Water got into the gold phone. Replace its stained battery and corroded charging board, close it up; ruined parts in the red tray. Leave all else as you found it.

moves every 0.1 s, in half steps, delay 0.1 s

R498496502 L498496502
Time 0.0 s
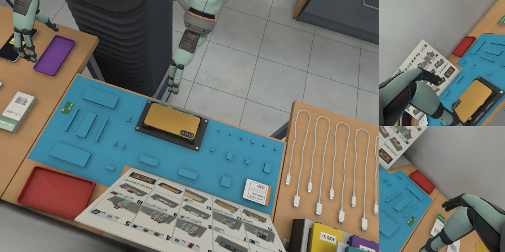C568 R418624349500600500463500407080t513490603i518589604m503590605e362552396 L502622332500600500537500593081t513510603i518411604m503411605e565596401

R499490504e507488503 L499490504e502482502
R499476504e515460511 L499474504498500500500e506452507
R499458504498500500500e522438517 L501458506e506426509
R501446506e523432519 L501448506e503418505
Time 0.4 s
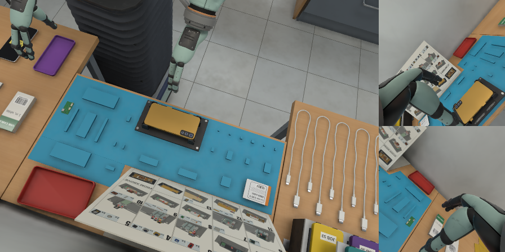C568 R418619349500600500463500407080t513490603i518589604m503590605e364544398 L502617332500600499537501593081t513510603i518411604m503411605e566587403

R499444506e519434520 L499444504e502422502
R498452500e516444517 L498450502e500432500
R498462498e515454511 L498462500e500442500
R498470500e516458507 L498470498e500444500
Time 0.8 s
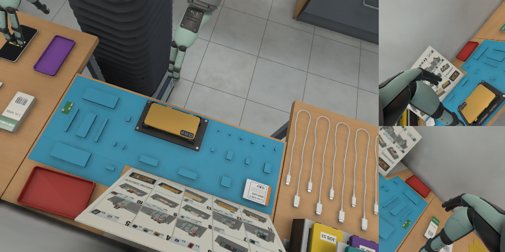C568 R419609349500600499463499407080t513490603i518589604m503590605e367533402 L503608332500600500537500593081t513510603i518411604m503411605e566574403

R498480500e515466505 L498478500e500450500
R498494502e511484502 L499492504500500500500
Re504500499
R498498502
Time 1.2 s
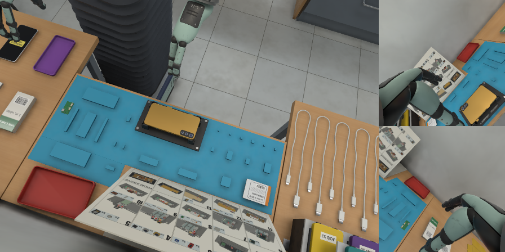C568 R419607349500600500463499407080t513490603i518589604m503590605e370526403 L502605332500600500537500593081t513510603i518411604m503411605e566565403

hold
hold
B500502500
B499511501
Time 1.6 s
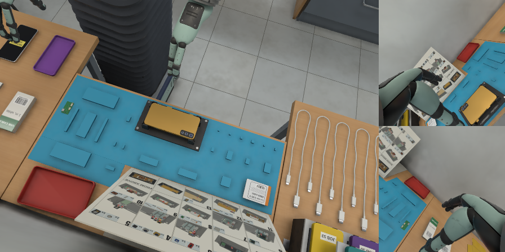C568 R419607349500600499463499407080t513490603i518589604m503590605e370526403 L502605332500600500537500593081t513510603i518411604m503411605e566565403

B497523502
B496534503
B495544504
B495552505
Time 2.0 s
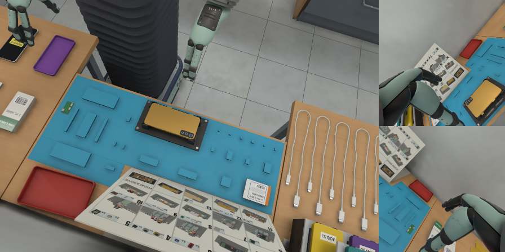C568 R433607345500600499464499407080t513490603i518589604m503590605e385526398 L517605329500600500536500593081t513510603i518411604m503411605e581566401

B494556506
R498496502502500500500 B494558506
B494556505
B494551505
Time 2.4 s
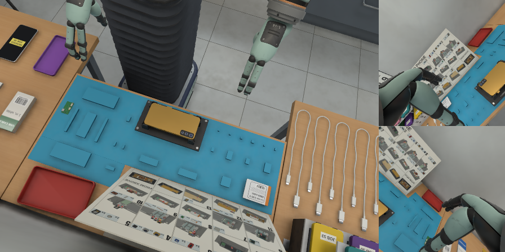C568 R461606338500600500466500406080t513490603i518589604m503590605e410526391 L545605323499600500534500594081t513510603i518411604m503411605e606565396

R493498504 B495543504
B497533503
B498522502
B499511502
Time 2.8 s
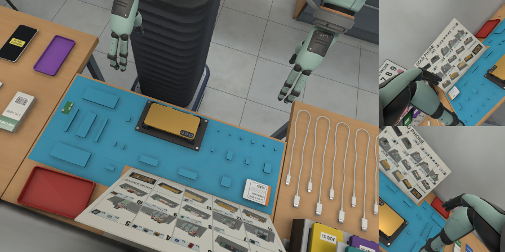C568 R477607334499600500467500406080t513490603i518589604m503590605e424526387 L561605320499600500533500594081t513510603i518411604m503411605e621564393

B502508507
B506515518
B510527531
B514539543
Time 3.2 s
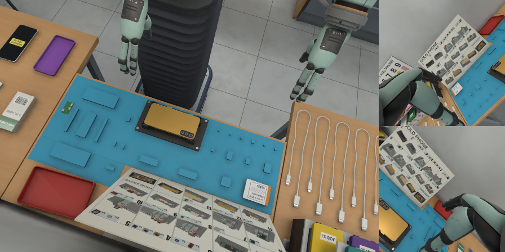C568 R485606330501600500472500404080t513490603i518589604m503590605e435527378 L570604320501600499528500596081t513510603i518411604m503411605e630565396

B517548553
B519554560
B519557563
B519557562
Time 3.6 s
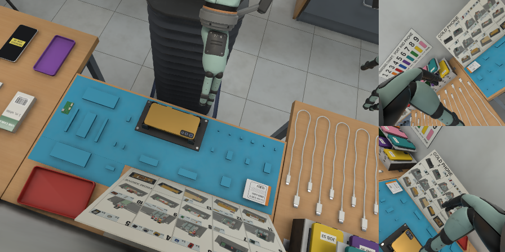C568 R529607313500600501489501401080t513490603i518589604m503590605e467526354 L615606319499600500511500599081t513510603i518411604m503411605e656565406

B518553558
B516547552
B513539543
B510528531
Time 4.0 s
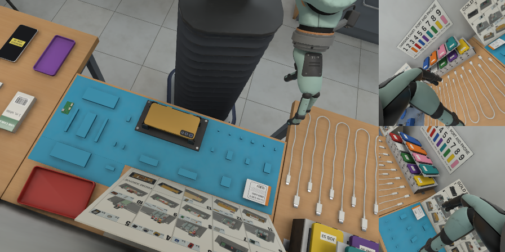C568 R567607308499600500505500400080t513490603i518589604m503590605e499526337 L651605328499600500494500600081t513510603i518411604m503411605e678565419

B506515517
hold
hold
hold
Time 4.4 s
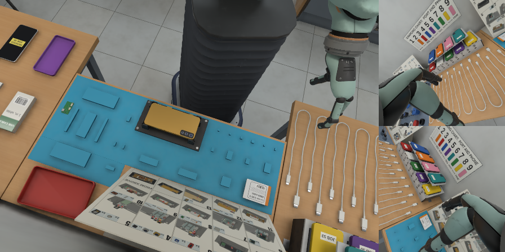C568 R573606308500600500508500400080t513490603i518589604m503590605e505526334 L656605330500600500492500600081t513510603i518411604m503411605e682565422

hold
hold
hold
hold
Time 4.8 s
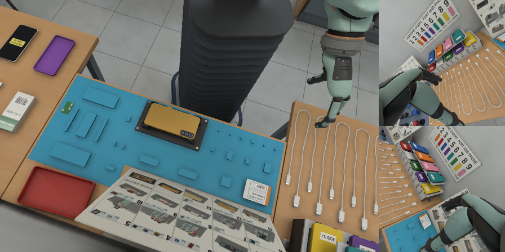C568 R574607308500600500508500400080t513490603i518589604m503590605e506526335 L657605330500600500492500600081t513510603i518411604m503411605e682565422

hold
hold
hold
R499498504
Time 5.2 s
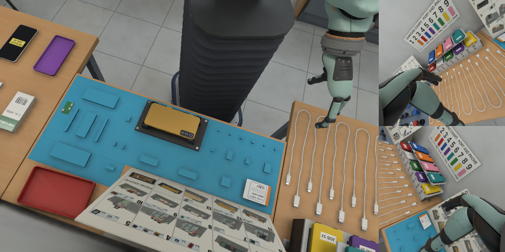C568 R573607308500600500508500400080t513490603i518589604m503590605e506526334 L656605330500600500492500600081t513510603i518411604m503411605e682565422

R504504509505502495500
R506514519515508486500e492512492
R507522533529516475500e485518487
R511528549541524464500e475528481
